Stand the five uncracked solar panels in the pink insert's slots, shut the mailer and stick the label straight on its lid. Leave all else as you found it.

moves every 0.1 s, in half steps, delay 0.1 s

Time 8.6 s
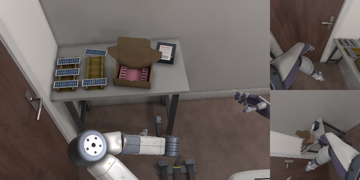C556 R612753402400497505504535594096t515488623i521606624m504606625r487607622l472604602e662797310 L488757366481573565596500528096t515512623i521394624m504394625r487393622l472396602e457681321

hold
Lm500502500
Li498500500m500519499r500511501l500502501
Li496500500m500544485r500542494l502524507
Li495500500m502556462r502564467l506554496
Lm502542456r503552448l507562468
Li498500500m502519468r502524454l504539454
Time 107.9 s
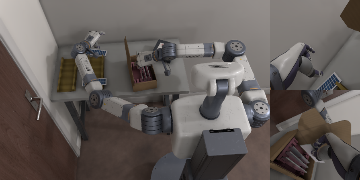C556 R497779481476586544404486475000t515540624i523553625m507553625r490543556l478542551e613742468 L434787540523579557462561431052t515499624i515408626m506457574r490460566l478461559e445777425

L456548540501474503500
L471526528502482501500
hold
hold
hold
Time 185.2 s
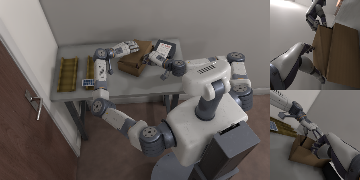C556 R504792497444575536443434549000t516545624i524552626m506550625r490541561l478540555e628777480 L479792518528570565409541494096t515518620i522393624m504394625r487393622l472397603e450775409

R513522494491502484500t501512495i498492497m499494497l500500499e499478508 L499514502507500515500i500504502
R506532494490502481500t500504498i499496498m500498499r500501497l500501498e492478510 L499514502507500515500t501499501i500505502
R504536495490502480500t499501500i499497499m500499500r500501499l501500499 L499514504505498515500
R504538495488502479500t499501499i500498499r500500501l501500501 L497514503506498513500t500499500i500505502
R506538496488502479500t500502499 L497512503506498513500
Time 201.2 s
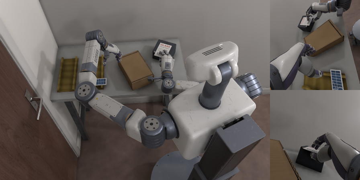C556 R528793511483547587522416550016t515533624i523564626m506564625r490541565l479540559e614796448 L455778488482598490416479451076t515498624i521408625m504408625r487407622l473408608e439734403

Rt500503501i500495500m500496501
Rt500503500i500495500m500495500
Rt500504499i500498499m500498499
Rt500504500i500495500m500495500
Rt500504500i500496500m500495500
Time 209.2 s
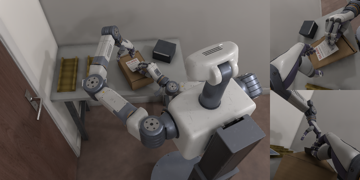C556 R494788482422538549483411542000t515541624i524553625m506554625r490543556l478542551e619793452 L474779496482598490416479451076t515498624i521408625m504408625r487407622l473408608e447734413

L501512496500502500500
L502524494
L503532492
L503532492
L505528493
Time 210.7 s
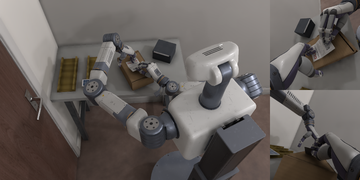C556 R494788482422538549483411542000t515541624i524553625m506553625r490543556l478542551e619793452 L475789494483598491415481451075t515498624i521409625m504409625r487407622l473408608e447740411

Li500497500
hold
Rt501503499i500498499m500499499 L500514500
R499498502t500500501i500499500m500499500 L500516500
R499496502t500498500i500502500m500502500 L497520501i500497500m500498501
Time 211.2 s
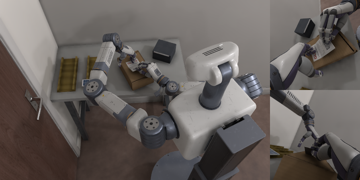C556 R494787482422538549483411542000t515541623i524553625m506553625r490543556l478542551e619793452 L475789494483598491415481451075t515498624i521409626m504408625r487407622l473408608e447740411

R499496502t500496500i500505500m500505500 L497522501i500496500
R500498500t500493499i500508500m500508500r500499502l500499501 L497524501
R501498496t501492500i500507501r500498504l501498505 L497524501i500495499
R505498493t501493500i500505501m500504501r500499503l500499503
R506498489t502496500r500499506l501499505 Li500494499
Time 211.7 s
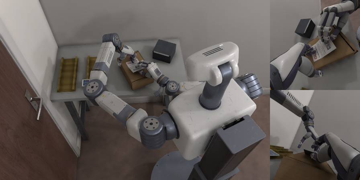C556 R494786481422538549483411542018t513528625i524561625m506561625r490541559l478540554e619793452 L475790495484598491414482451074t515498624i522410625m505409625r487407622l473408608e447740411

R507498486t503499499m500501500l501499504 Lm499497501
R509496482t504502499r500499505l501499504 Lm499496501
R509496480t505503500r500500502 Li499494499
R509496480t506504500r500500502l500500501 Li498496500m499496501
R509498480t506504500l500500501
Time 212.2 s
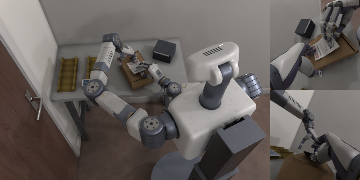C556 R496786478422538549483411542020t513527624i524562626m506562625r490540565l479539559e620793451 L476790495484598492414482451077t515498624i522404625m504408625r487407622l473407608e447740411

R511496476t506504499 Li497500501
R510494472t506505499e510500495 Li497501500
R512494472t507506499e510500497 Li497502500
R508498484 Li498504500
Li500504501m499497501
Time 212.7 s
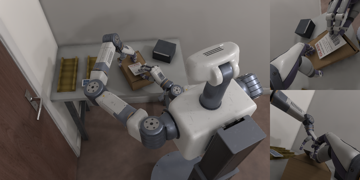C556 R499784473421538549483411542015t519532624i524562626m506562625r490541566l479539560e623794450 L476790495485598492414482451078t515498624i520403625m504408625r487407622l473407608e447741411

Rt500501500 Li500505501
Rt498500500 Li500506501
R497502503
Rt497499500 Li500507501m498496501
Rt497498500 Li500508501
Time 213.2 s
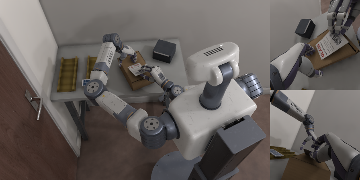C556 R499784472421538549483411542014t518533624i524562626m506562625r490541566l479539560e623794449 L476790495484598492414482451077t515498624i520404625m504408625r487407622l473407608e447741411

L494520500i501508501
Rt498498500 L494512500496500505500i501509501
L496504499497500503500i501509501m498495501
L497492497497500501500i501507501
R499502502t499500501 L501482496i500499500
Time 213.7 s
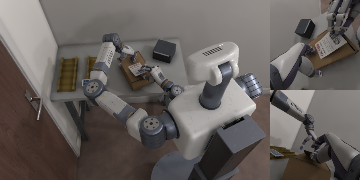C556 R499784472422538549483411542016t515530624i524562626m506562625r490541566l479539560e623794449 L476789494484598491414482451074t515498624i521412626m503407626r487407622l473407608e447740411

R499502504 L505472493499500504500i500495499m500499500
R499502508498502499500 L505472487498500506500i500495499m501503499
R495502515494502498500 L504478482m502503499e488482492
R491504520495502496500 L504484482
R488506521495500496500t501500500 L505490487i500499500m501501500
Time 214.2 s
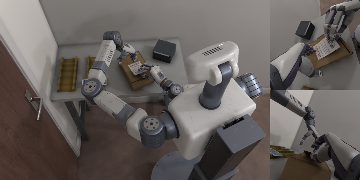C556 R498785476423541549482412545016t514530625i524562626m506562625r490541566l479539560e622794450 L477783491482598490415479452076t515498624i521408625m504407625r487407622l473407608e444737409

R490506522494500498500 L506496489
R492506523494502498500t501500499
R493508519494502498500
R492510516494500498500
R492510516494500498500
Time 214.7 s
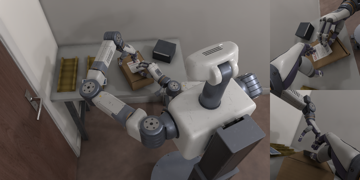C556 R495787480424544547481415549016t516531624i524562626m506562625r490541566l479539560e620793451 L477782490482598490415479452076t515498624i521408625m504407625r487407622l473407608e443737408

R495508513497502497500
R497506509
R498504506
Rt499499501
hold
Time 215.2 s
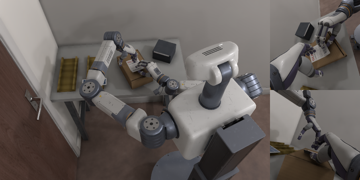C556 R495788482425546547480416551016t516531624i524562626m506562625r490541566l479539560e619793452 L477782490482598490415479452076t515498624i521408625m504407625r487407622l473407608e443737408

hold
Rt499499500 L500502500
L500512500
Rt498499500 L500524500
L500530500
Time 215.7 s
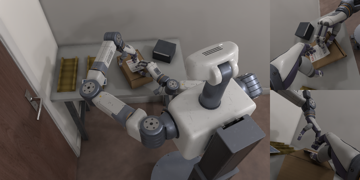C556 R495788482425546547480416551017t515530624i524562626m506562625r490541566l479539560e619793452 L477784490482598490415479452076t515498624i521408625m504407625r487407622l473407608e443737408

L500528500
L499524502
L499522502
L500518500
Rt500501500 L498518499
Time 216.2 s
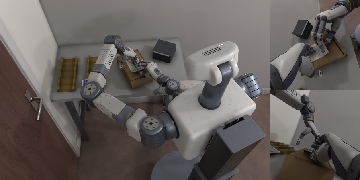C556 R495788482425546547480416550017t514530625i524562626m506562625r490541566l479539560e619793452 L478789490483598491415480452075t515498624i521409625m505409625r487407622l473407608e444740408

L498520499
hold
Rt501501500
Li500497501m499497501
Lm499496501
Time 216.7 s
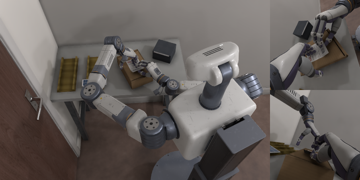C556 R495788482425546547480416550016t515531625i524562626m506562625r490541566l479539560e619793452 L478790490484598492415482451074t515498624i521409625m504410625r487407622l473407608e444741407

hold
Li500496500
R499502502
R501502496 Li500495499m500496500
R505502493498500499500
R505500491e506498502
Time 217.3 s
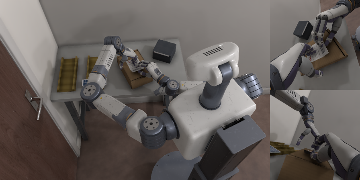C556 R495788481425546547480416551016t515531625i524562626m506562625r490541566l479539560e619793451 L478789490484598492414482451075t515498624i521409626m504408625r487407622l473407608e444741407

R506498489 Li500495499
R507498487 Li500494499
R508496484
R510492478
R510490478
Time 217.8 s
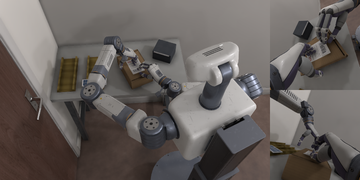C556 R497787477425546547480416551016t515531625i524562626m506562625r490541566l479539560e621793451 L478789490484598492414482451075t515498624i521409625m504408625r487407622l473407608e444741407

R509492482
R506496489 Li500494499m499496501
hold
hold
R499502504
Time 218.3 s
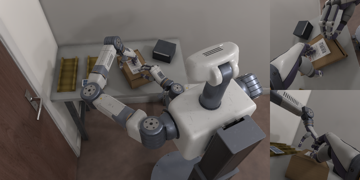C556 R499785473425546547480416551016t515531625i524562626m506562625r490541566l479539560e622794449 L478789490484598492414482451076t515498624i521407625m504408625r487407622l473407608e444741407

Lm500496501
Li500496500
hold
R499502504 Lm500495501
R498504506
Li499497500
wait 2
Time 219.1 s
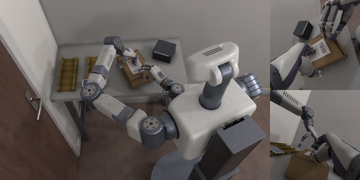C556 R499785474425546547480416551016t515531625i524562626m506562625r490541566l479539560e622794449 L478789490484598492414482451076t515498624i521406625m504408625r487407622l473407608e444741407

R508492507 L498508499497500503500
R518482510e518486515 L499498502i500498500
R529472514498498499500 L497490509i500499500
R534466518495498496500t500495500i500506500m500506500 L494486517499500502500i500502500
R542460532489496488500t500493500i500507500m500507500 L489490526499500502500i500503500m500502500
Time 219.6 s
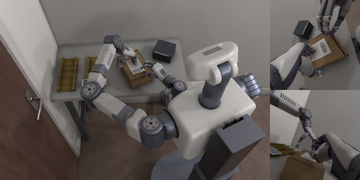C556 R504780476425548545479417552017t515531625i524563626m506563625r490541566l479539560e627790453 L477788492484598491415481452079t515498624i521405625m504403626r487407622l473407608e444740408

R546458544484492479500e551430560 L486500529497500503500m500504499
R550456556481490476500i500503500e557406571 L490512522
R554456564479490476500e560392570 L496518511
R551458565479490476500e560384559 L499518502
R549458566479490476500 L498514499
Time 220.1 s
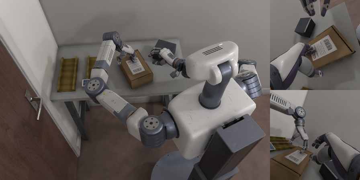C556 R516771488432566532461431561029t515525624i524569626m506569625r490541566l479539560e638773466 L475789496483598490415480452076t515498624i521408625m504408625r487407622l473407608e448739412

R541464557480492478500 L498514499
R531476543484494484500 L498512499
R517488525491496490500 L498504499m500500501
R507496511 L499494496
L507488481
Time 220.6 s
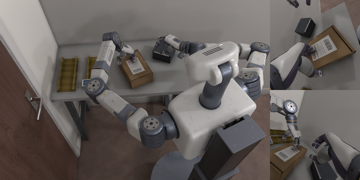C556 R524764499441578520449445566030t515524624i524569626m506569625r490541566l479539560e648751473 L475789496483598490415480452076t515498624i521408625m504407625r487407622l473407608e448740412

L517484464e473486475
L522486450e467494463
L524490443e467500461
L526498445e471504462
L523504453
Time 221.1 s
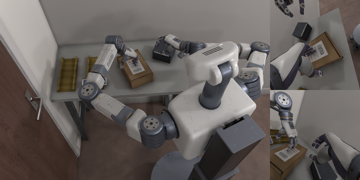C556 R524764499441578520449445566030t515524624i524569626m506569625r490541566l479539560e648751473 L480786485482598490415479452076t515498624i521407625m504408626r487407622l473407608e442739406

L516512466
L510516478
L504520489
L501518496
L500516500
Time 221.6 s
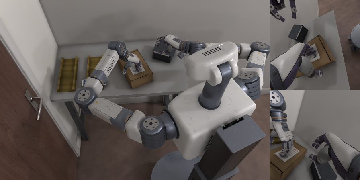C556 R524764499441578520449445566030t515524624i524569626m506569625r490541566l479539560e648751473 L483789478482598490415480452075t515498624i521408625m504408625r487407622l473407608e438741400

Lm500499500
hold
Li501499500m500498500
Lm500497500
Li501498500
hold
L498514499m500497500
Lm500497500
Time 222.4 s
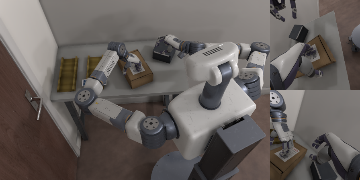C556 R524764498441578520449445566030t515524624i524569626m506569625r490541566l479539560e648751473 L483789479484598491415481451075t515498624i521409625m504408625r487407622l473407608e438741399

hold
L498512499i501497500m500497500
L498504499
L496492499
R499502502 L491474497
L482456496i500500499m500500501
L467442491i499501500m500502500
L452436485i499502500
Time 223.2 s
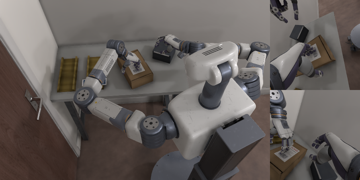C556 R524764499441578520449445566030t515524624i524569626m506569625r490541566l479539560e648751473 L480783478482598490415480452078t515498624i522406625m504405625r487407622l473407608e436737398

L445434481
L443432482i500501500e482462479
L445432482
L447436483
L460450486
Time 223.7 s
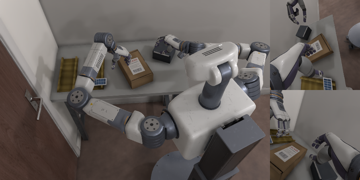C556 R524764499441578520449445566030t515524624i524569626m506569625r490541566l479539560e648751473 L466766473482598490415480452076t515498624i521408625m504407625r487407622l473407608e432729392

L474466491
L487484495
hold
R500500500
hold
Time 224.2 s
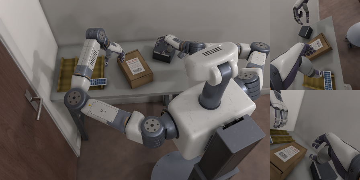C556 R524764499441578520449445566030t515524624i524569626m506569625r490541566l479539560e648751473 L461760471482598490415480452076t515498624i521408625m504407625r487407622l473407608e431727391

hold
hold
hold
hold
hold
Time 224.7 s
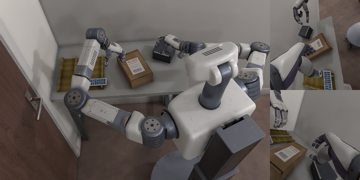C556 R524764499441578520449445566030t515524624i524569626m506569625r490541566l479539560e648751473 L461760471482598490415479452076t515498624i521408625m504407625r487407622l473407608e431727391

hold
hold
hold
hold
hold
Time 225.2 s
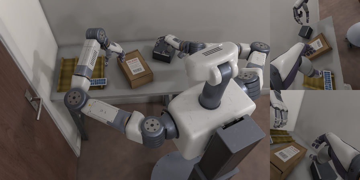C556 R524764499441578520449445566030t515524624i524569626m506569625r490541566l479539560e648751473 L462760471482598490415479452076t515498624i521408625m504407625r487407622l473407608e431727391

done
